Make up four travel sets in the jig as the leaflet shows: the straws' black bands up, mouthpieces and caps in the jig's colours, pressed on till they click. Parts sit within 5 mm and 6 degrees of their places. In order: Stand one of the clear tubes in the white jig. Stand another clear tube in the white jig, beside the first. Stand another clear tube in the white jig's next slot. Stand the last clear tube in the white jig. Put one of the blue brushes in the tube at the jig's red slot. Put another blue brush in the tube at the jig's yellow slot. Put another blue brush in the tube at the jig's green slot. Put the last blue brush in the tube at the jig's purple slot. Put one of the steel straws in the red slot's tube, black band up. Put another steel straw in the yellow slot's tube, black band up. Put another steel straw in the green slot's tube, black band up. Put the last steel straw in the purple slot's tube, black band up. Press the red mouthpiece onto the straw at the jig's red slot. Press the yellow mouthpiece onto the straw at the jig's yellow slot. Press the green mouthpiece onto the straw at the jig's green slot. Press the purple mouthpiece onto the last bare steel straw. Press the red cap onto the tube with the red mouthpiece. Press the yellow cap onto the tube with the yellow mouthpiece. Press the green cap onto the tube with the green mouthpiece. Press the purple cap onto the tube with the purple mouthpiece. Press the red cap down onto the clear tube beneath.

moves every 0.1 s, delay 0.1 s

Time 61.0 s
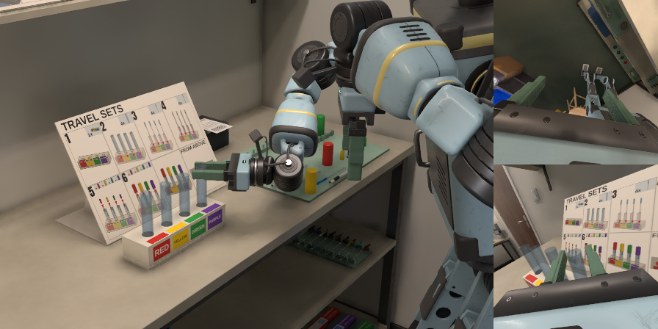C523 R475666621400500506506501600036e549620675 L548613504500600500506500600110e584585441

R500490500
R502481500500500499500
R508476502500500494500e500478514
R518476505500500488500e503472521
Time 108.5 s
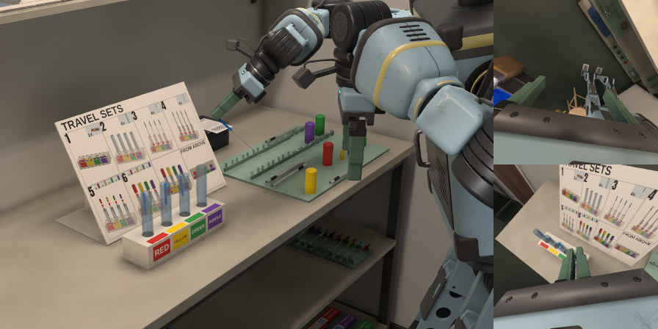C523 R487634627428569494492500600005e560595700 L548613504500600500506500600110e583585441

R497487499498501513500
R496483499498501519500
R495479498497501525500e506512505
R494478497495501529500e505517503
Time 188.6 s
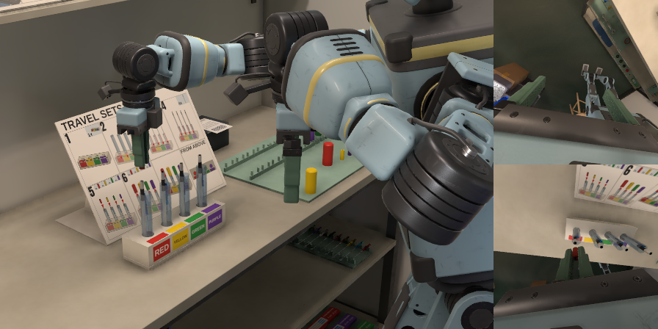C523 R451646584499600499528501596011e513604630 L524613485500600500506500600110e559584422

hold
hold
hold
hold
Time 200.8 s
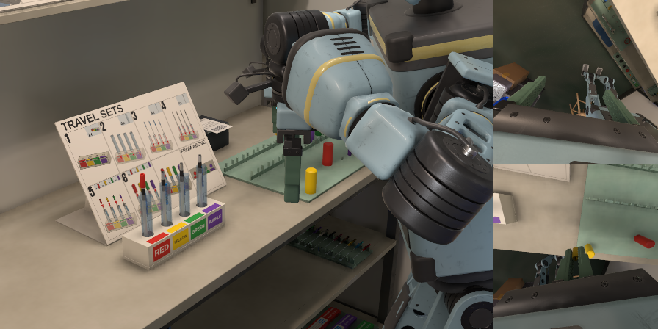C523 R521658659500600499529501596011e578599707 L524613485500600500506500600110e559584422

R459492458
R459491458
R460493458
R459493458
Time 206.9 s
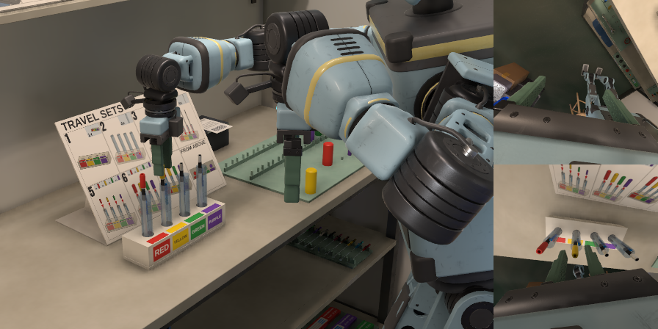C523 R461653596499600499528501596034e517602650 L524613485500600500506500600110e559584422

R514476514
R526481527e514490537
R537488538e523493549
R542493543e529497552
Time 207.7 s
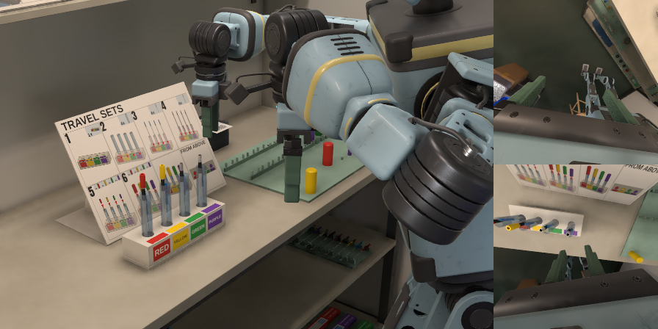C523 R490644627498600499528501596034e540599687 L524613485500600500506500600110e559584422

R542503544
R542505545
R542506545
R541507544
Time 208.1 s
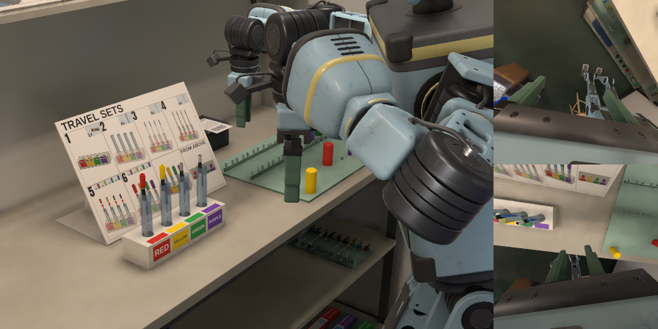C523 R509646646499600499528501596034e563598702 L524613485500600500506500600110e559584422

R540507544
R540508544
R540509544
R540510544
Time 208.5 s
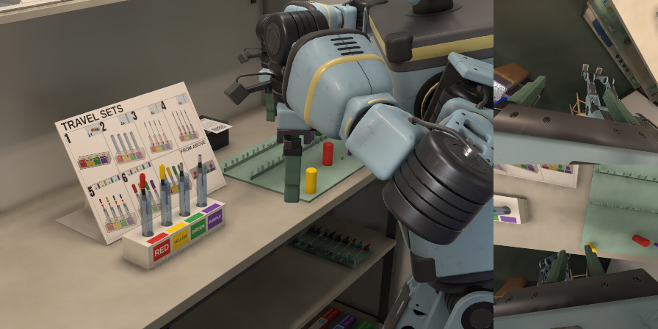C523 R527650666499600499528502596034e592595709 L524613485500600500506500600110e559584422

R540511544e563489497
R540512544e560491492
R539513544
R539514544
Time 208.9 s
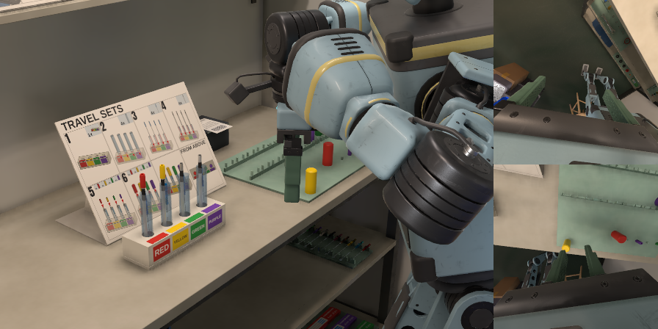C523 R544656686498600498528502596034e619590706 L524613485500600500506500600110e560584422

R538515544
R538516544e536493484
R538517544e530496485
R537518544e524496487
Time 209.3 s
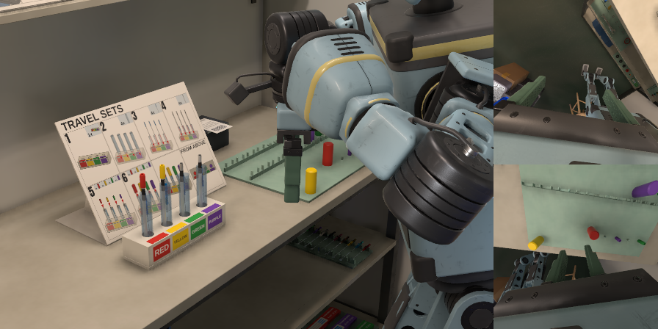C523 R561663705498600498528502596034e635586699 L524613485500600500506500600110e560584422

R537519544e518497489
R537519544e514500491
R536520543e509503494
R536522543e505506497
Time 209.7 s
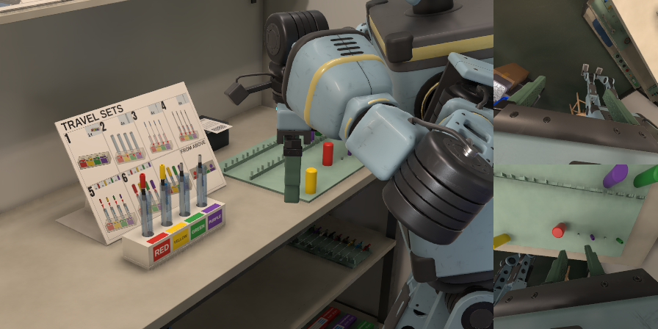C523 R577672725498600499529502596034e642586695 L524613485500600500506500600110e559585422

R535524542e501509501
R533525541e497511503
R529524538e494513505
R522520529
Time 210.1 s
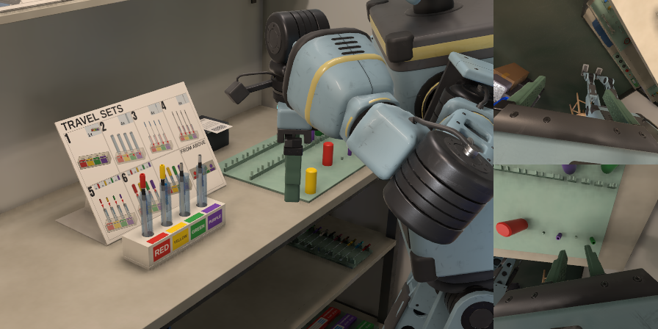C523 R592684743498600499529502596034e641591696 L524613485500600500506500600110e559585422

R513513518
R506507508
R501502502
hold
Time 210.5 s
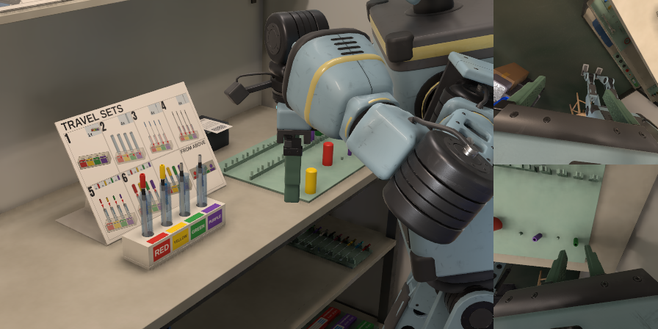C523 R596687748498600499529501596034e639593697 L524613485500600500506500600110e560584422

R500500500
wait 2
R500507500500500500494
R500514500
R500517500
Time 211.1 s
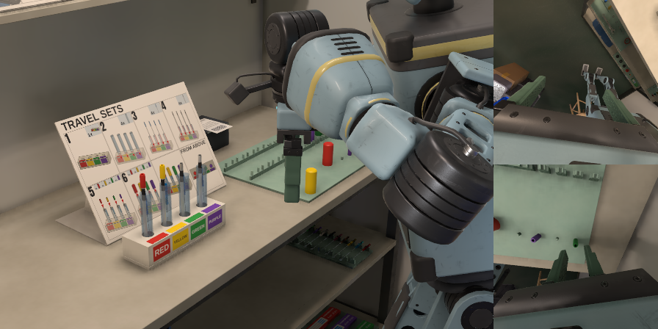C523 R596691748498600499529501596028e638594698 L524613485500600500506500600110e559584422

R501517500
R501516500
R500515499
R500513500
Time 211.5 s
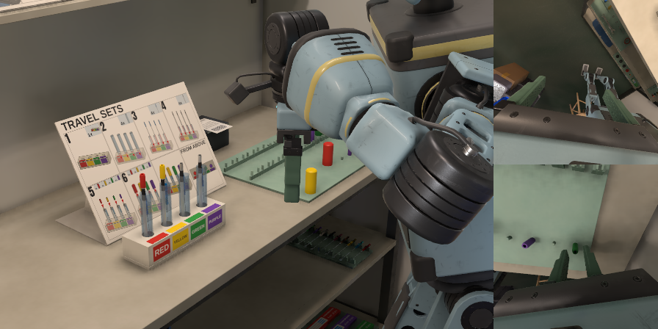C523 R596698748498600499528501596028e635597699 L524613485500600500506500600110e559584422

R500511500
R499506500
R500502500
hold
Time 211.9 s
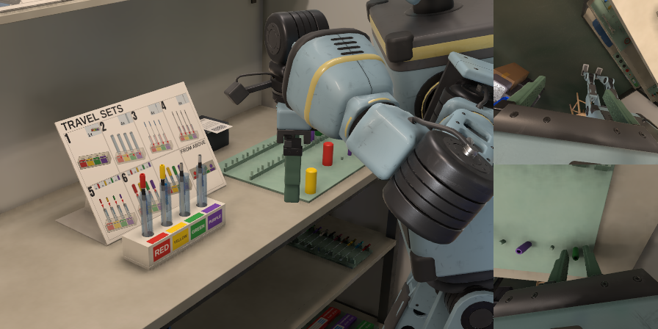C523 R596701748498600499529501596028e634598700 L524613485500600500506500600110e560584422

R501500500500500500472
hold
hold
hold
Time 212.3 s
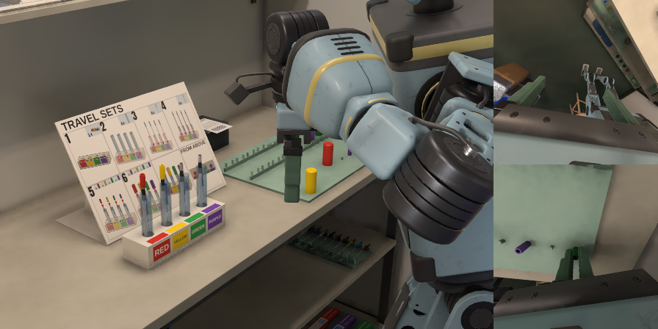C523 R596701748498600499529501596011e634598700 L524613485500600500506500600110e560584422

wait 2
R499491499
R497482497
R488478486
R478477474e509487495
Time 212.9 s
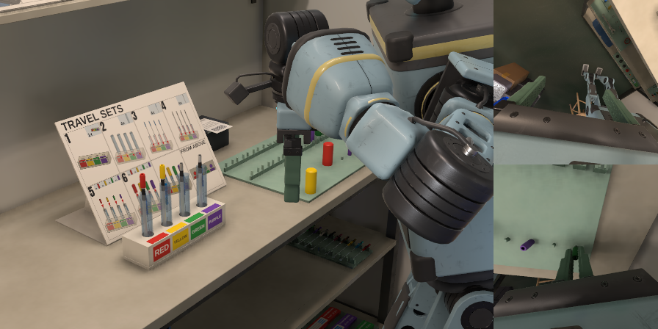C523 R595696747498600500529501596011e637595699 L524613486500600500506500600110e559584422

R469477464e507487496
R463479458e502489498
R461481455e498491501
R461482455e494494503
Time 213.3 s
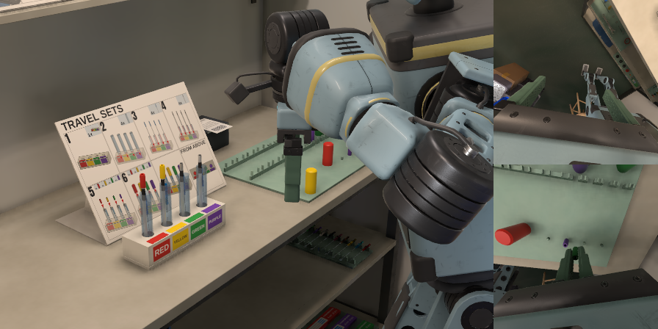C523 R581686730498600500529501596011e638589698 L524613485500600500506500600110e559585422

R461482455e489498506
R461484454e484501508
R460484455e480503510
R460485455e474505512
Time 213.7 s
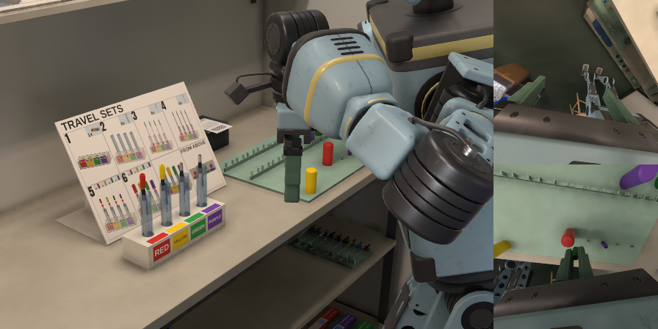C523 R564678710498600499528501596011e632589701 L524613485500600500506500600110e559585422

R459484455e469508513
R459485455
R459485455
R459485455
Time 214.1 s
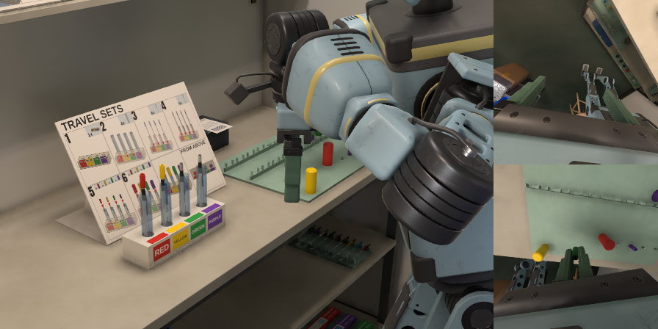C523 R546670690499600499528501596011e616592707 L524613485500600500506500600110e559585422

R459486455
R459487455
R459487455
R459487455
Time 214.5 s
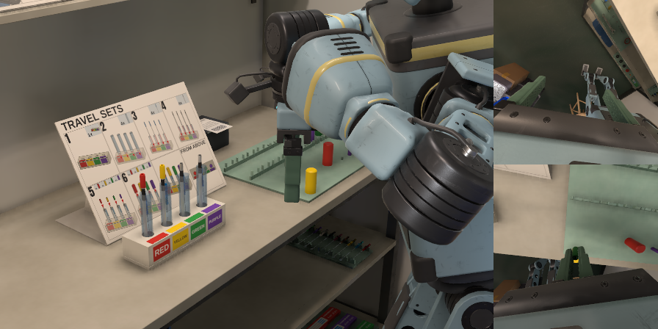C523 R528664670499600499528501596011e590596709 L524613485500600500506500600110e559585422

R459487455e437502489
R458487456
R458487456
R459488455
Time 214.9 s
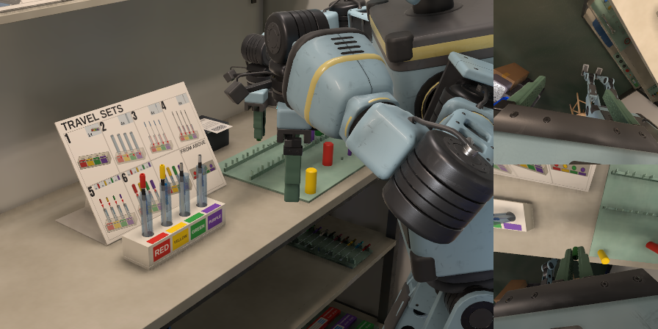C523 R509658650499600499528501596011e562597702 L524613485500600500506500600110e559584422

R458488456
R458489456e449495466
R458489456
R458489456
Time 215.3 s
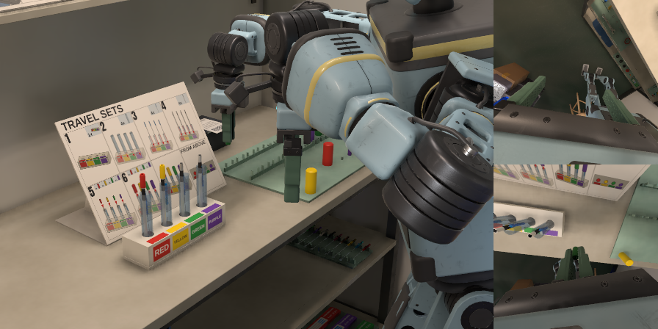C523 R491652630500600499528501596011e539596686 L524613486500600500506500600110e559584422

R458490457
R461492460
R470496469
R480499480
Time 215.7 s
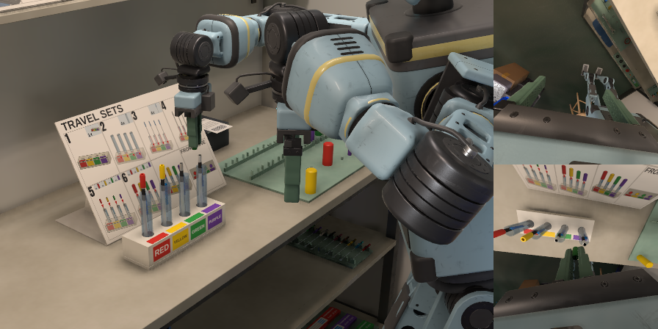C523 R473648612500600499528501596011e524595668 L524613485500600500506500600110e559584422

R490500492
hold
R500500500
hold
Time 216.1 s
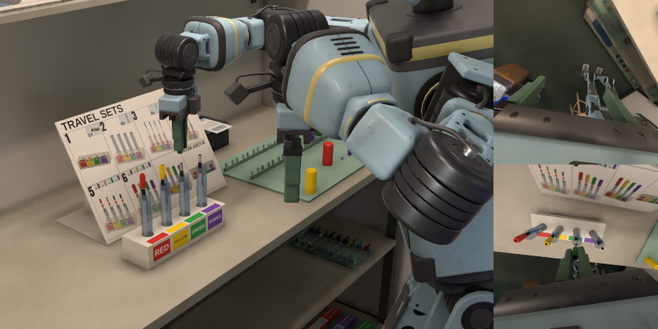C523 R470648608499600499528501596011e523595665 L524613486500600500506500600110e559584422

hold
hold
hold
R500506501e500499500
R500511501
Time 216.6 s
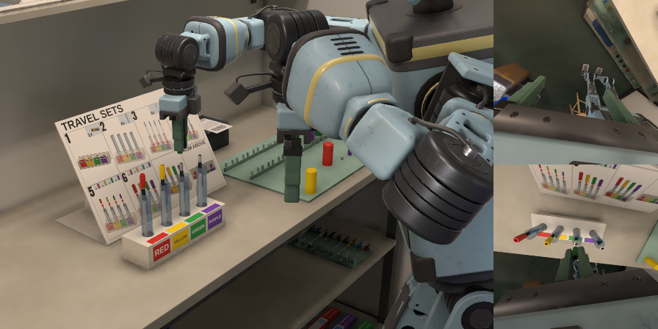C523 R470649608499600499528501596011e523595665 L524613485500600500506500600110e559584422

R500511500
R500510500
R500508500
R500507500
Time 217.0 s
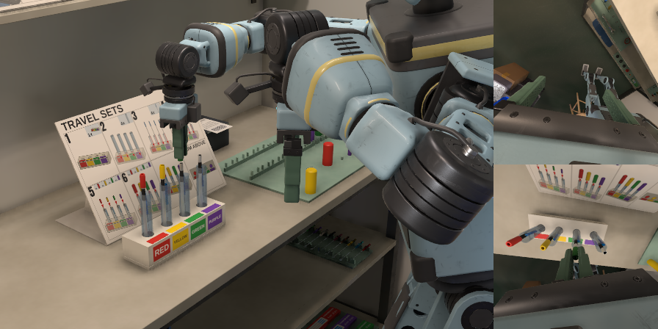C523 R469653608499600499528501596011e523597665 L524613485500600500506500600110e559584422

R501506500
R501505500
hold
hold
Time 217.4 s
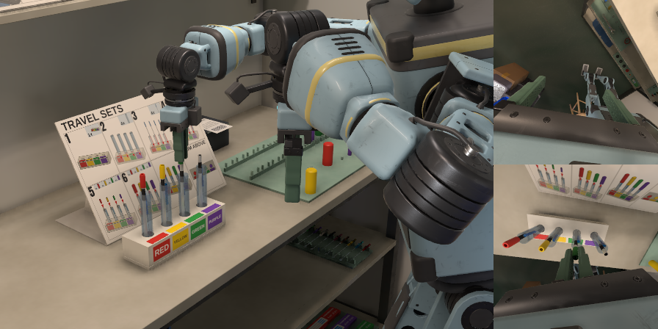C523 R470654608499600499528501596011e523598665 L524613485500600500506500600110e559584422

hold
R500497501
R500490501
R499484500
R500483499
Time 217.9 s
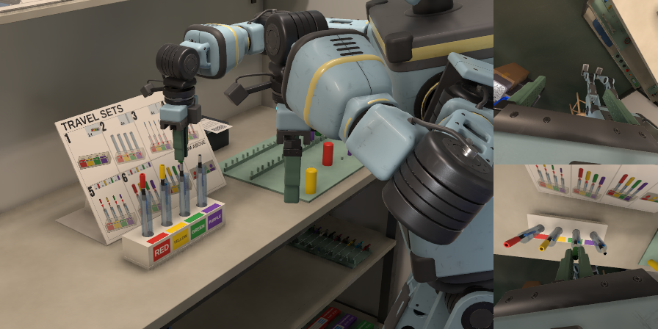C523 R469651608499600499528501596011e523596665 L523613486500600500506500600110e559584422

R500490499
R500497500
hold
hold
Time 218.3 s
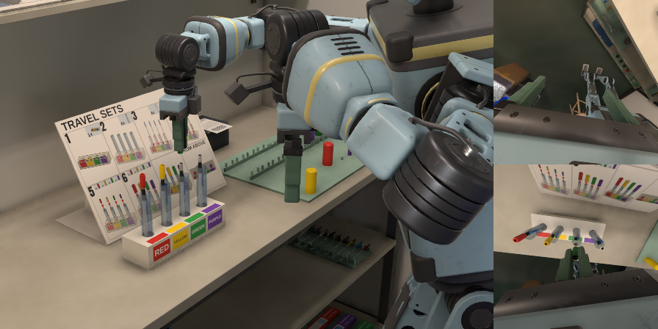C523 R470648608499600499528501596011e523595665 L524613485500600500506500600110e559584422

hold
hold
R500500500
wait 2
R500507500
R501514500
R501515500
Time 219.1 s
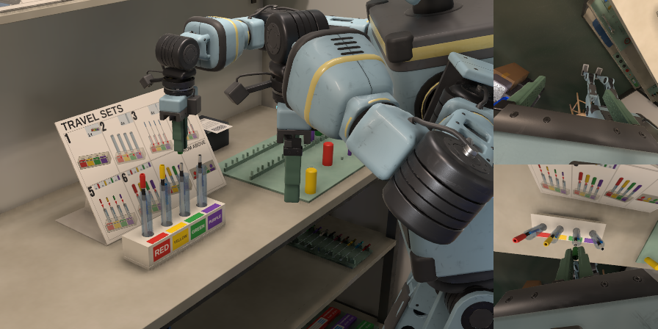C523 R470650608499600499528501596011e523597665 L524613485500600500506500600110e559584422

R500511500
R500508500
R500506500
R500504500
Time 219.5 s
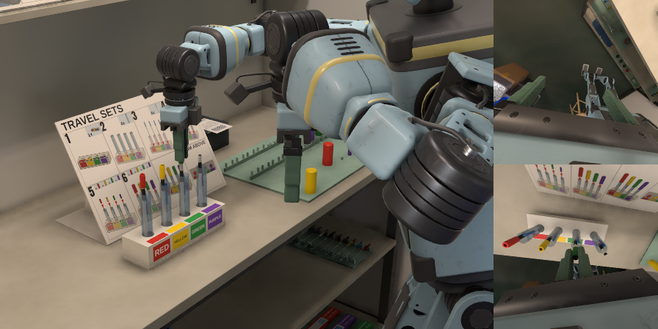C523 R470655608499600499528501596011e523598665 L524613485500600500506500600110e559584422

hold
hold
hold
R500503500
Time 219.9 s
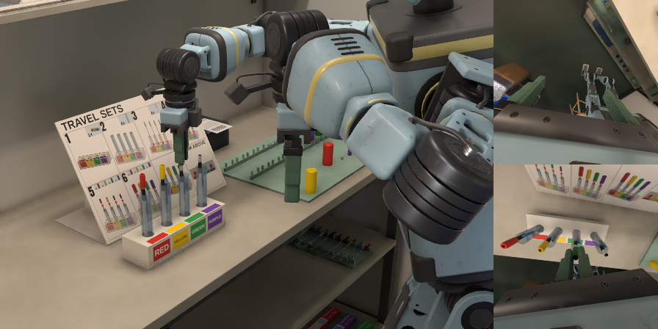C523 R470655608499600499528501596011e523599665 L524613485500600500506500600110e559584422

R500506500
R500508500e499500499
R500510500
R500510500
